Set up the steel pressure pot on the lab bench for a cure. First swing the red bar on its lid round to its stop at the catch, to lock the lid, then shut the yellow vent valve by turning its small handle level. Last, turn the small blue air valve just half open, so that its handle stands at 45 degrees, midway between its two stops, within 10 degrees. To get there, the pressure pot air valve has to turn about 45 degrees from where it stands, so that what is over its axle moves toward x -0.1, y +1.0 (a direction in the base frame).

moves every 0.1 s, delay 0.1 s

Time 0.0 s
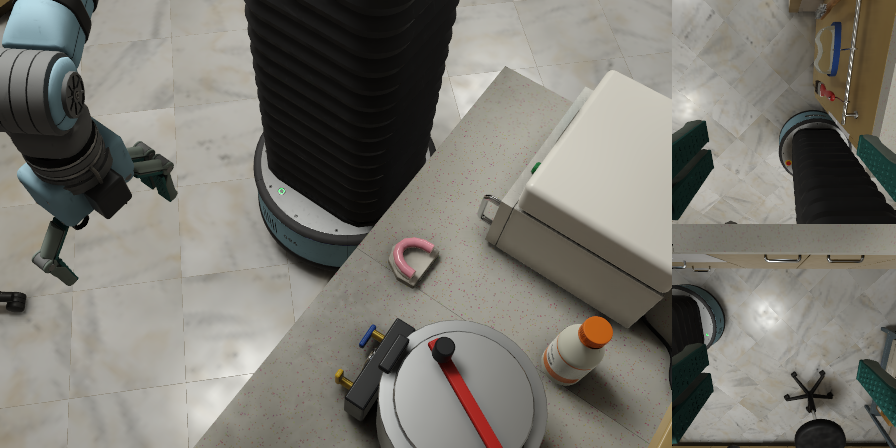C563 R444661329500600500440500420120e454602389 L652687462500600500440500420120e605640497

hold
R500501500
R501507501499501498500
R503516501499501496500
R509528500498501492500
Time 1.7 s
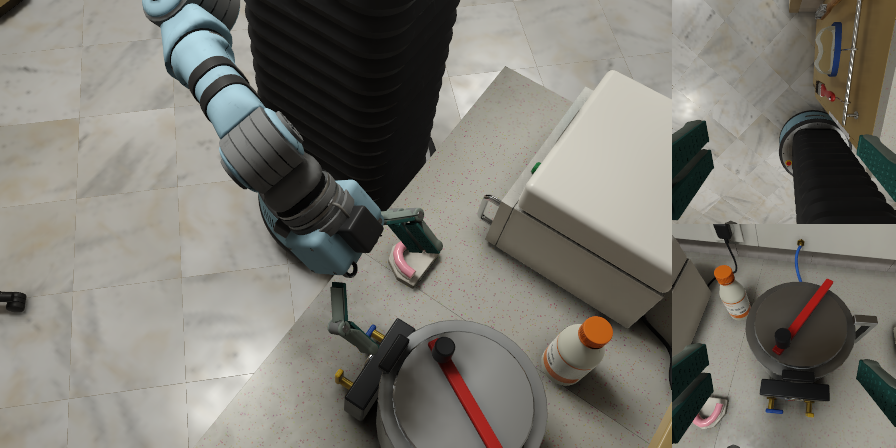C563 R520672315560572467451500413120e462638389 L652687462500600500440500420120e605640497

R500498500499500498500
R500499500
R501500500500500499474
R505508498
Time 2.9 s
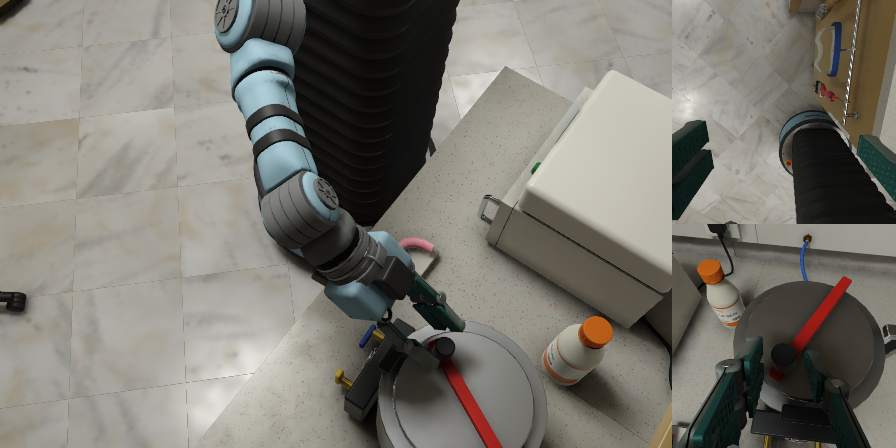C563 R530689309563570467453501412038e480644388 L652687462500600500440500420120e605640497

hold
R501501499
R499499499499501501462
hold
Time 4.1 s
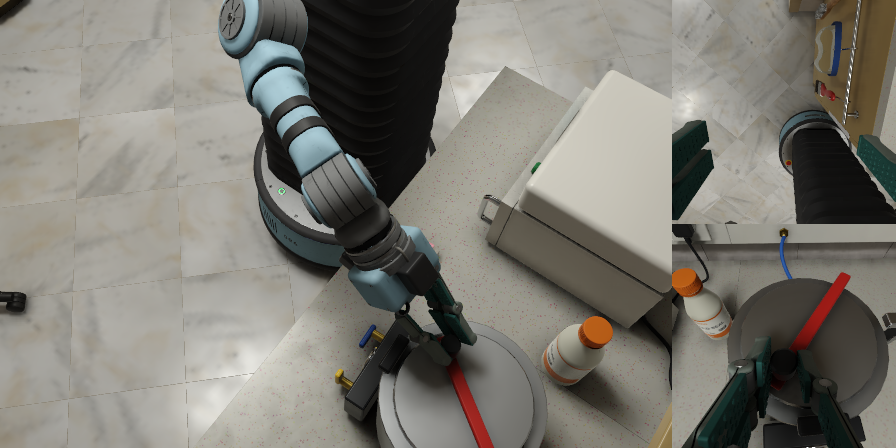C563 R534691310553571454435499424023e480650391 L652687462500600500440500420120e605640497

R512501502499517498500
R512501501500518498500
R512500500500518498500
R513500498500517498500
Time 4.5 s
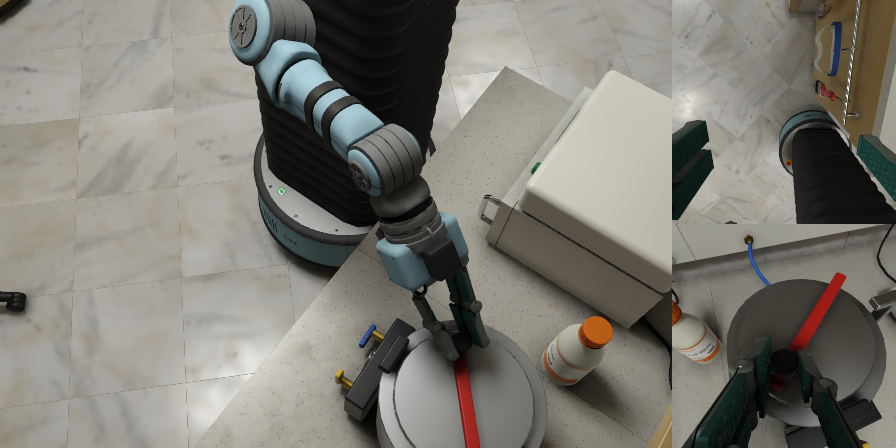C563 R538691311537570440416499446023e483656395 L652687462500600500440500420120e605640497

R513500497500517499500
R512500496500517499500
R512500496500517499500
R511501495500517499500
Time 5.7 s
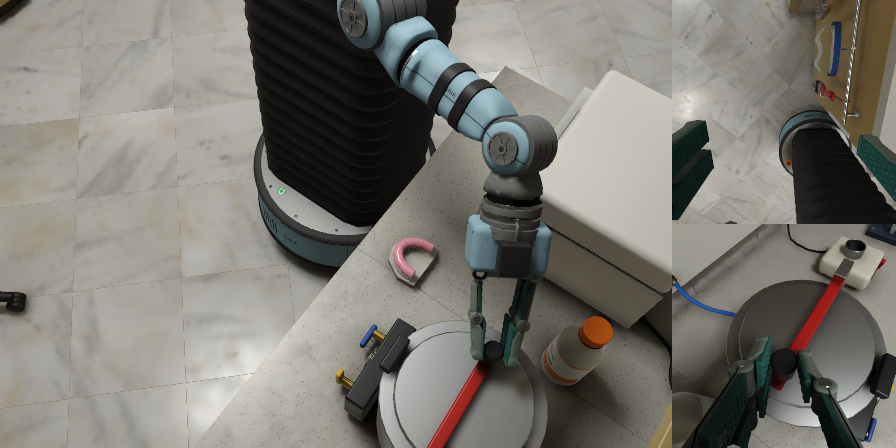C563 R547691308495570429400499506023e515650398 L652687462500600500440500420120e605640497

hold
hold
R500501499
hold
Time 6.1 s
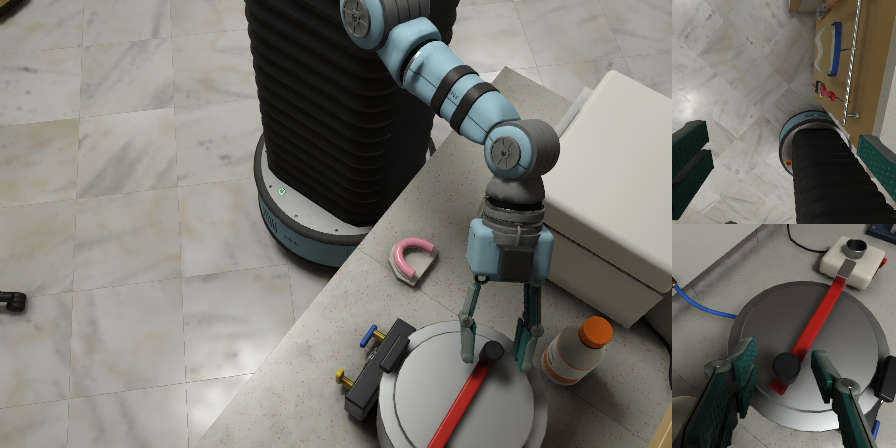C563 R548691307495570429400500507052e516649397 L652687462500600500440500420120e605640497

hold
hold
R500491507500499500500
R499480516
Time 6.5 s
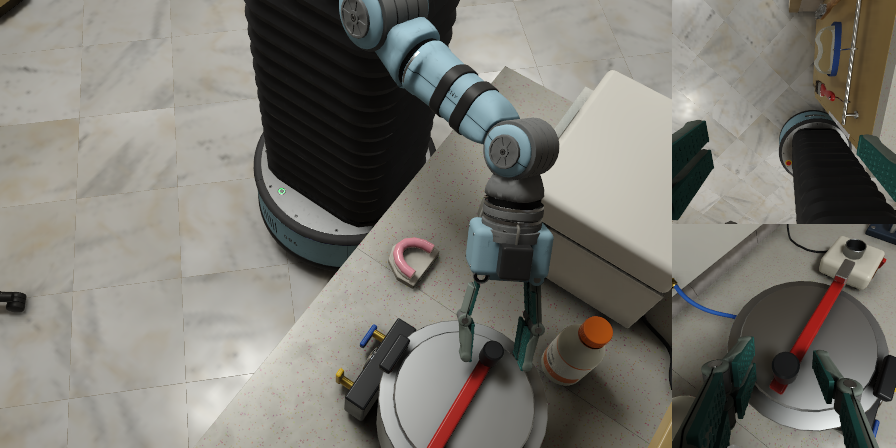C563 R548690308495570429400500507052e515650398 L652687462500600500440500420120e605640497

R486478521501496503500
R468485520502491508500
R455494515502487511500
R449499512502485512500
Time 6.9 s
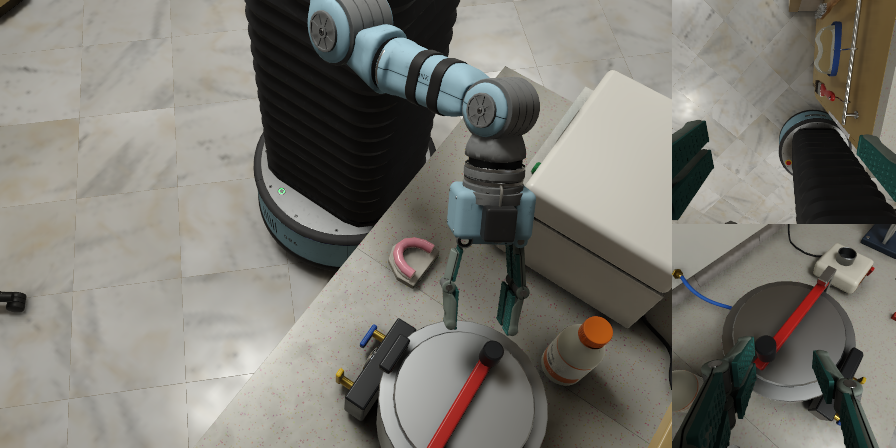C563 R537683317498571429401491495052e500660400 L652688462500600500440500420120e605639497

R448503509503485512500
R448505508503485513500
R451508508503484513500
R456512507502484512500
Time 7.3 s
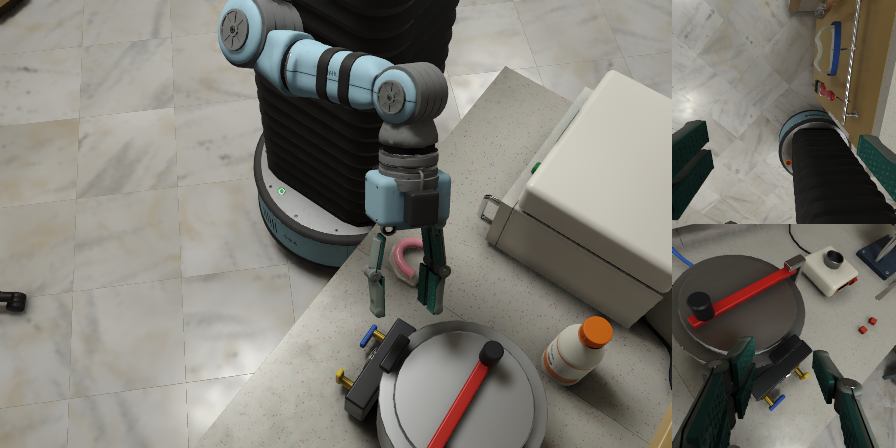C563 R519684320501572431406477475052e479661398 L652687462500600500440500420120e605639497

R460518505502484512500
R465525503503484512500
R473534500503484512500
R479543497502484512500
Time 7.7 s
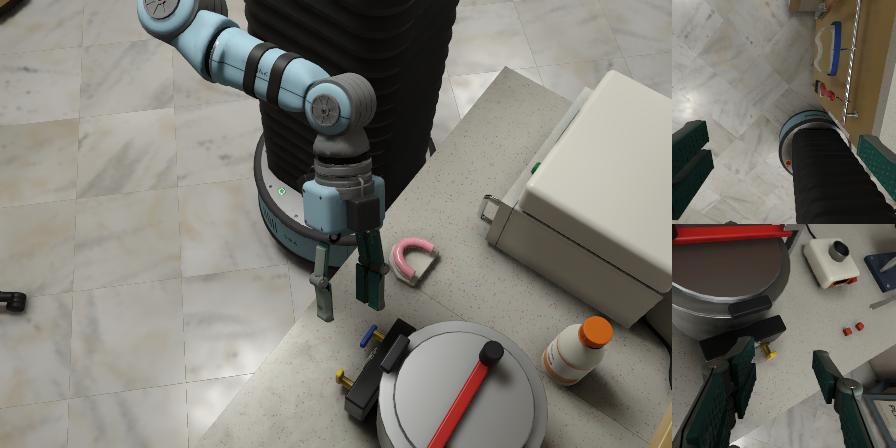C563 R504693322504574433419463454052e456652399 L652687462500600500440500420120e605639497

R485544495501486510500
R489541495501487509500
R494527498500491506500
R498511500
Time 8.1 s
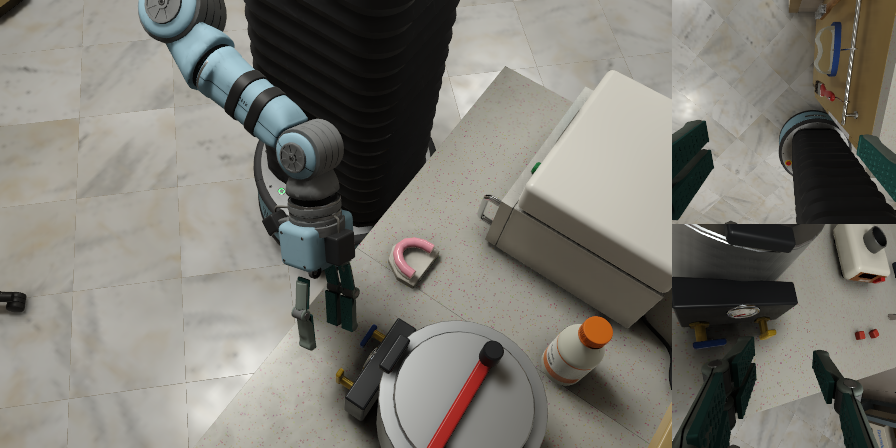C563 R498711320507576436436454438052e456656403 L652687462500600500440500420120e605640497

hold
hold
hold
hold
R500509492501501500500
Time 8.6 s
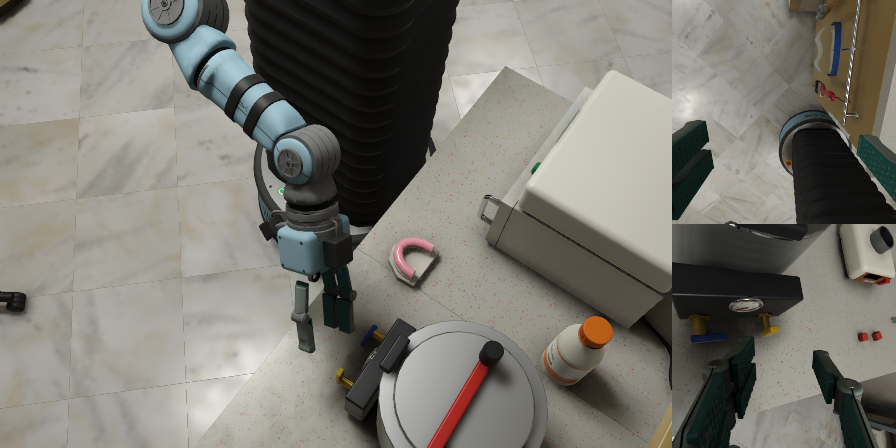C563 R498711321507576435437453438052e456657403 L652687462500600500440500420120e605640497

R501518485
R502521483
R502518485
R500513487
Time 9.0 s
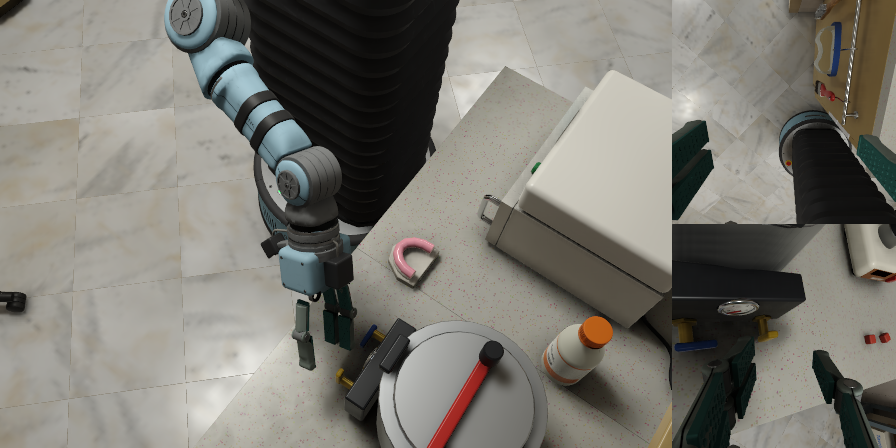C563 R498717315507577436436454438052e463660402 L652687462500600500440500420120e605640497

R497507489
R495502491
R494499492
R493497491
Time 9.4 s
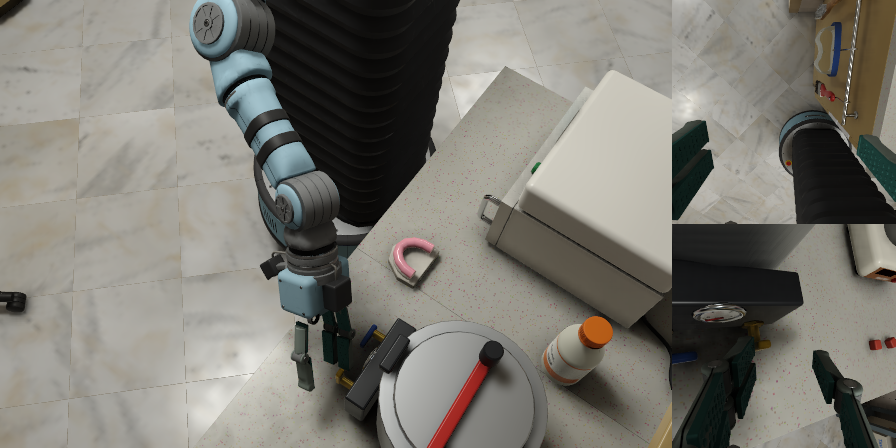C563 R497721311507577436436454438052e470661401 L652687462500600500440500420120e605640497

R492497490
R492498489
R492500491
R493502491
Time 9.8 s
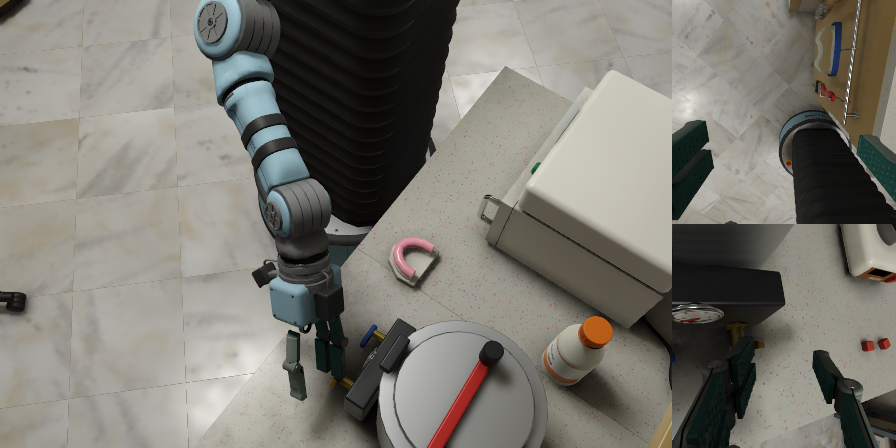C563 R494720307507577436436454438053e472659398 L652687462500600500440500420120e605640497

R494504492
R495506493
R496508494
hold
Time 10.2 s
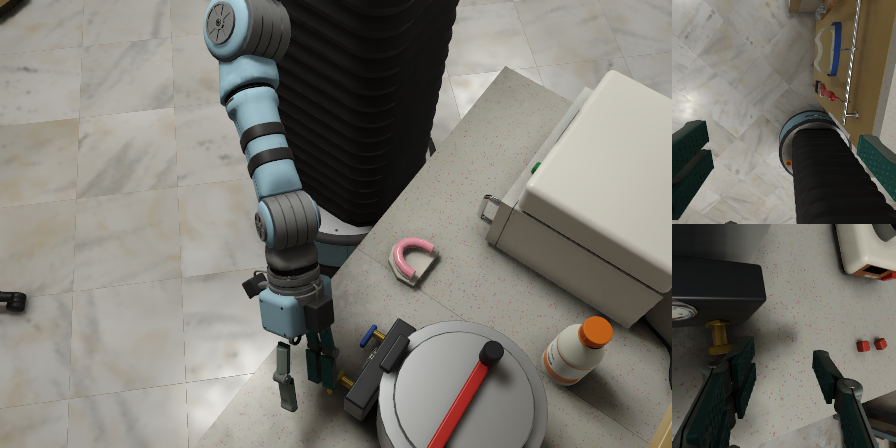C563 R492721304507577436436454438052e476657396 L652687462500600500440500420120e605640497

hold
hold
hold
hold
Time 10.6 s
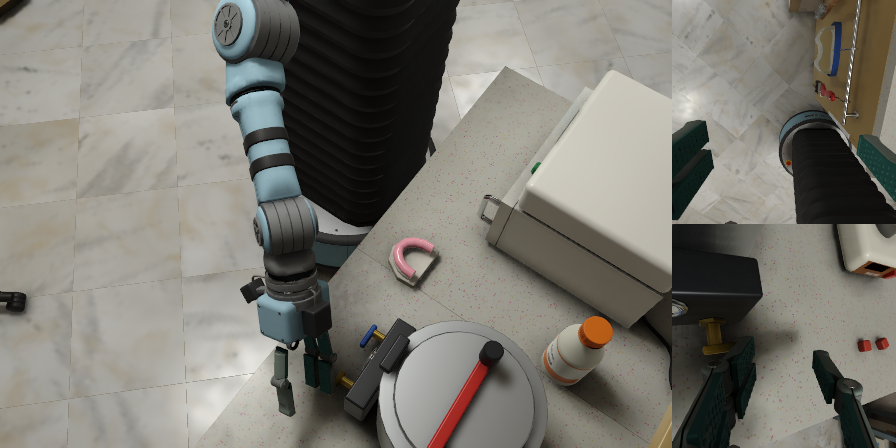C563 R491723303507577436436454438052e478656395 L652687462500600500440500420120e605640497

R496492507498497503500
R494484516496493505496
R498485524494489508500
R506492525493487509492
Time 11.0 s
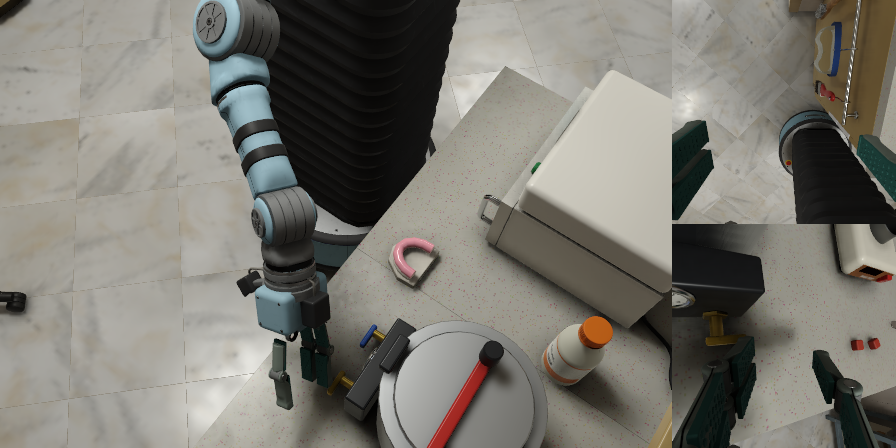C563 R490719306507575434441450437052e468658399 L652688462500600500440500420120e605640497

R513498524492486510500
R516501522492486510496
R517503521492486510500
R516503521492486511496
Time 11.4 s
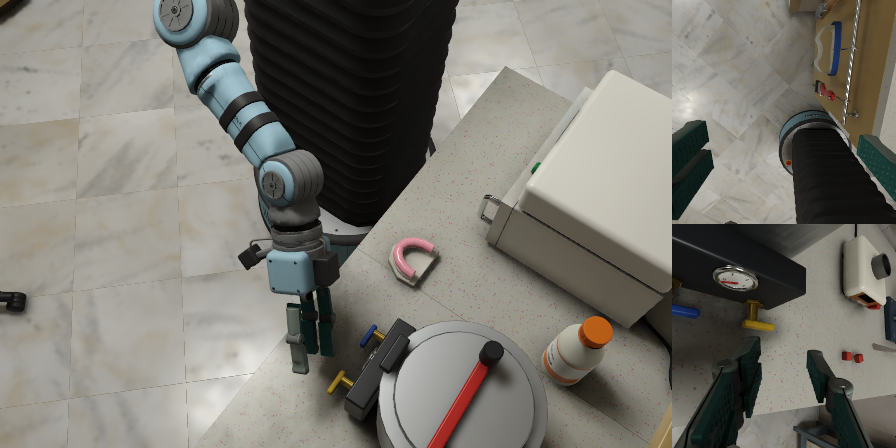C563 R494717316509569428461436434039e458661406 L652687462500600500440500420120e605640497

R516503522491487511500
R515503521491487511500
R514506518491488511497
R513510513491488512500
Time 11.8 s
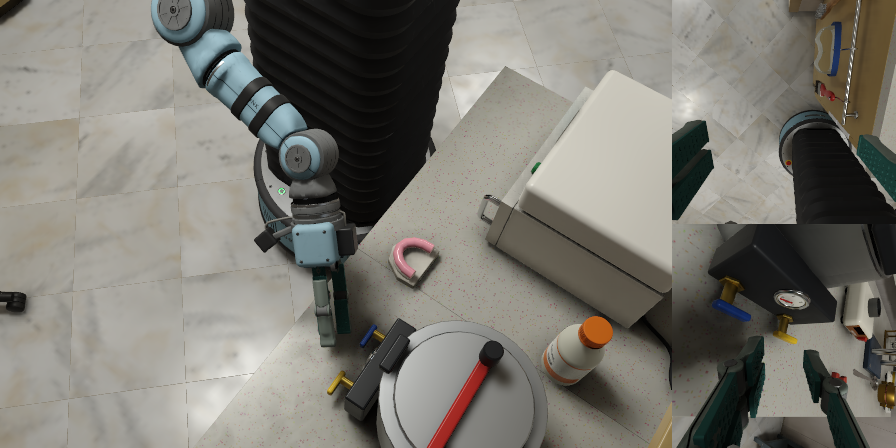C563 R501719324512562422484424437035e456665412 L652687462500600500440500420120e605640497

R510516505491489512500
R506519499492491510500
R503514498495494506500
hold
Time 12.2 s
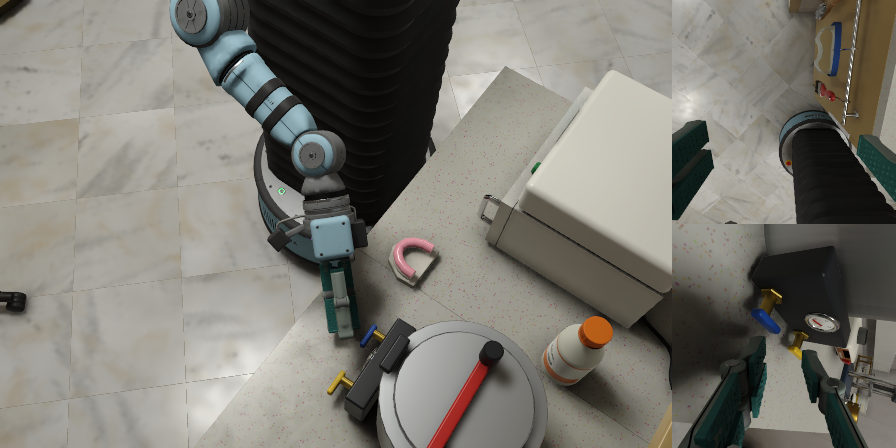C563 R505724327515554417507416446032e461672417 L652687462500600500440500420120e605640497

hold
hold
hold
R494491491
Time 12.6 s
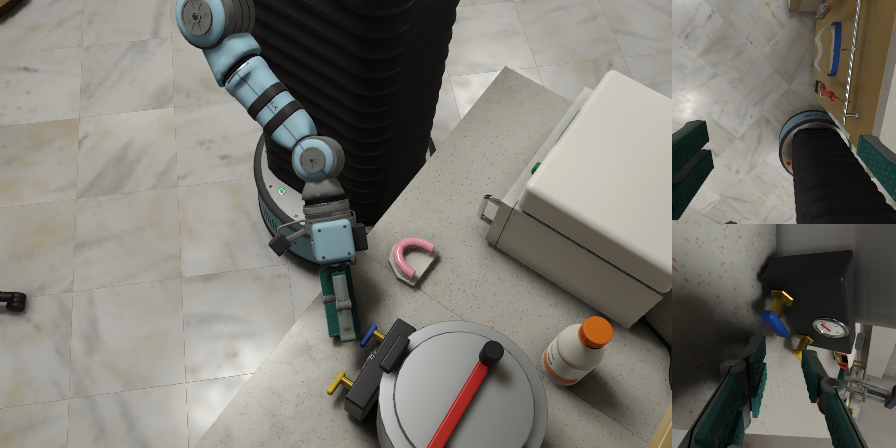C563 R505726327515553417510415448032e461672418 L652687462500600500440500420120e605640497

R488483480
R486481471
R487485466
R490490463
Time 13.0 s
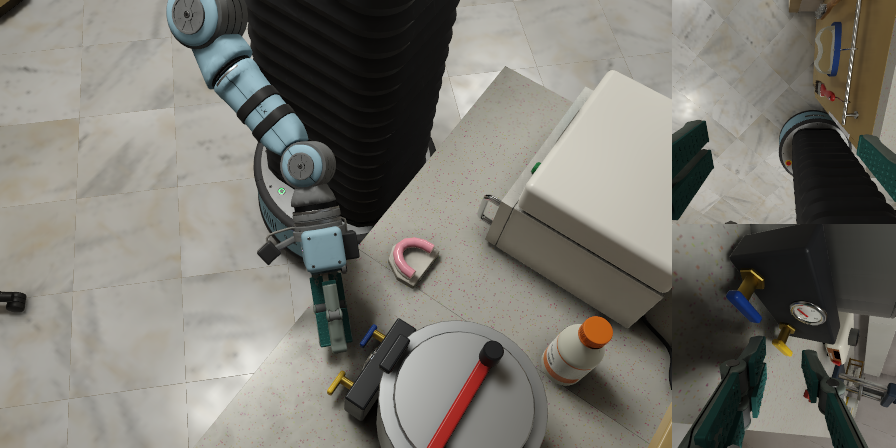C563 R501721320516553417510415448032e459668413 L652687462500600500440500420120e605640497

R492494462
R495501474
R497506486
R499509495499501501500
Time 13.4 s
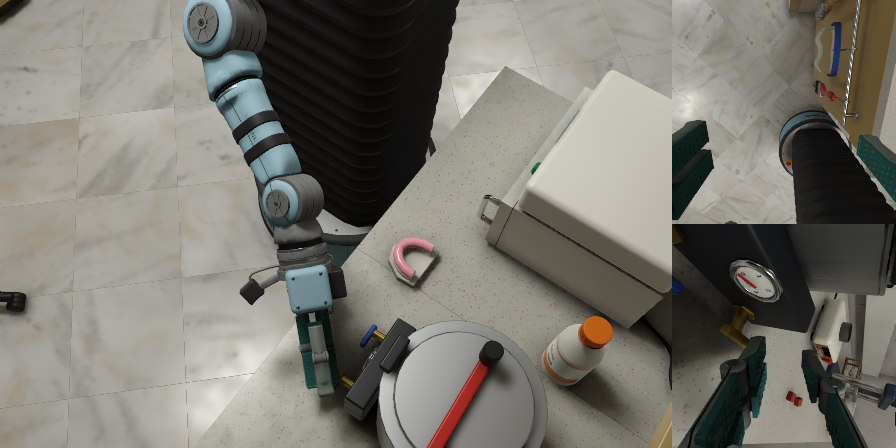C563 R497719306516553417509415447032e467665405 L652687462500600500440500420120e605640497

R500509499
hold
hold
hold
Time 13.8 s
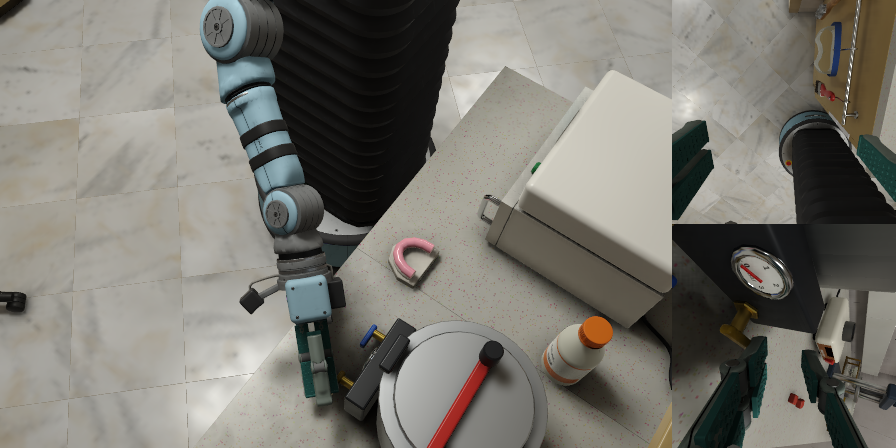C563 R497721304515552416510415448032e472665404 L652687462500600500440500420120e605640497

R500495507
R500490516
R504492527
R508499534
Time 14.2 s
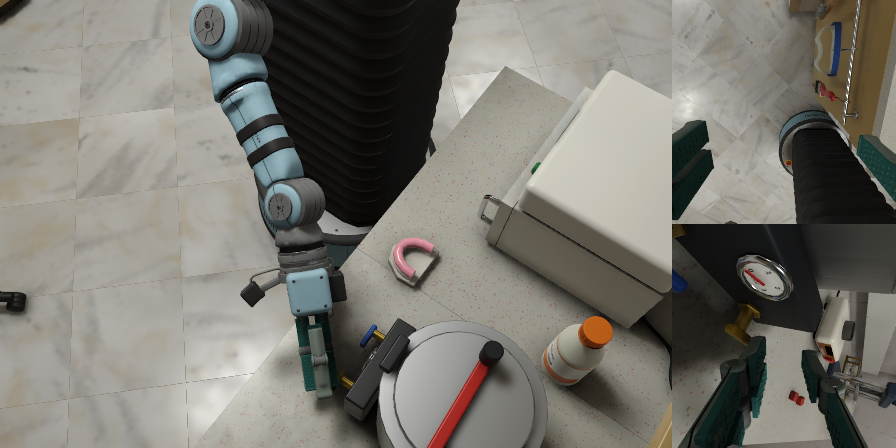C563 R497720307515553416510415448032e467665406 L652687462500600500440500420120e605640497

R511506535
R512511533
R513516527
R513518519
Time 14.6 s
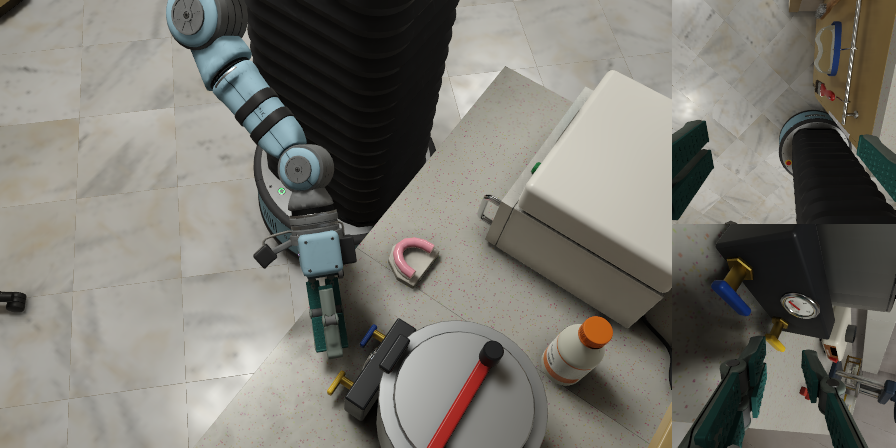C563 R501721321514553416510415448032e460669414 L652687462500600500440500420120e605640497

R511516507
R507511496
R503505491
R502500491
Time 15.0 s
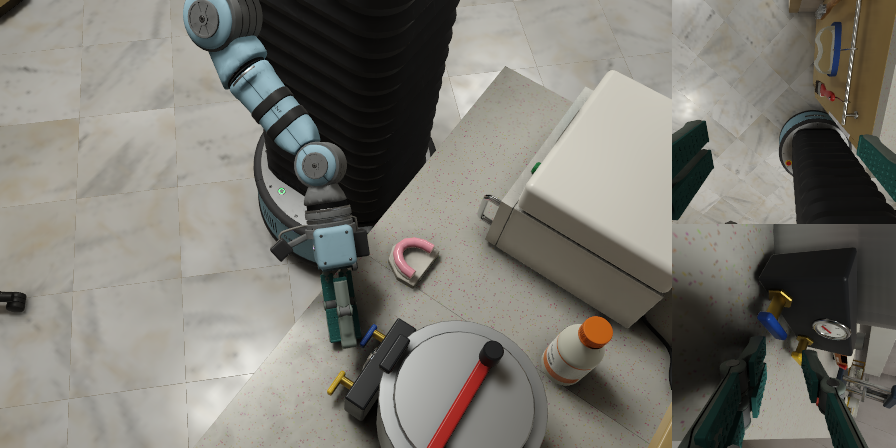C563 R506727324515553416509415448032e465673417 L652687462500600500440500420120e605640497

R500497492
R499495493
R499492495
R500491497
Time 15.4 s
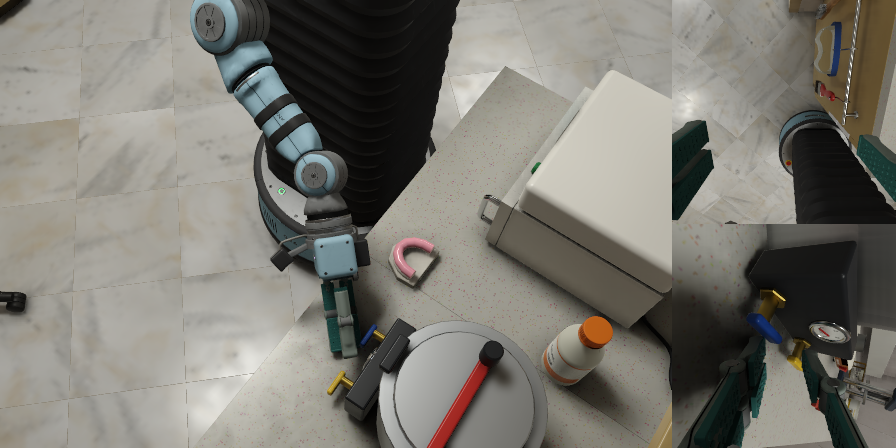C563 R505727321515553416510415448033e466672415 L652687462500600500440500420120e605640497

R501490498
R502490499
R502493500
R502496500
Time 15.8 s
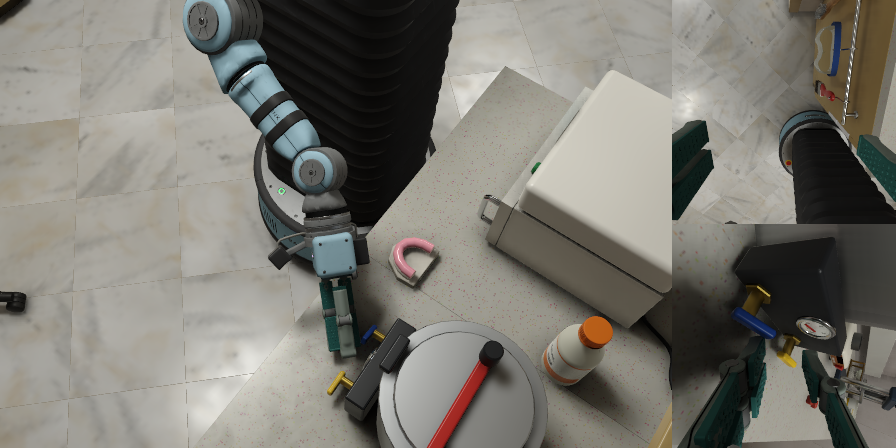C563 R505724321515553417510415448033e464671414 L652687462500600500440500420120e605640497

hold
hold
R502496500
R503495500
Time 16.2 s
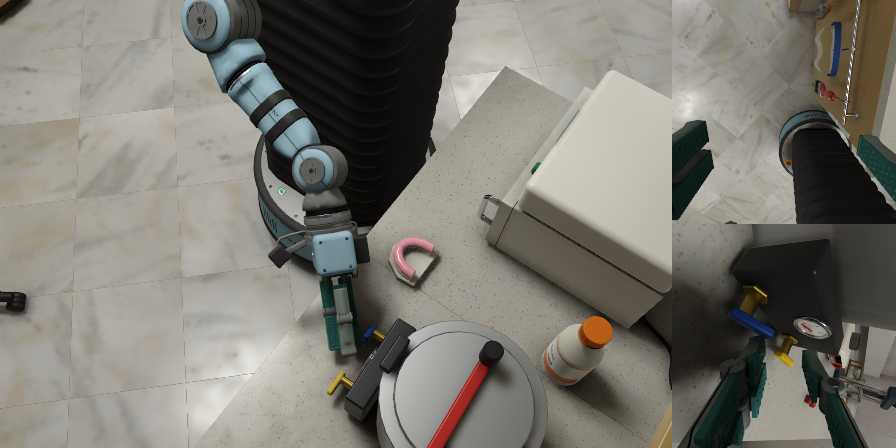C563 R505723321515553417510415448033e464671414 L652687462500600500440500420120e605640497

R503495500
hold
hold
hold
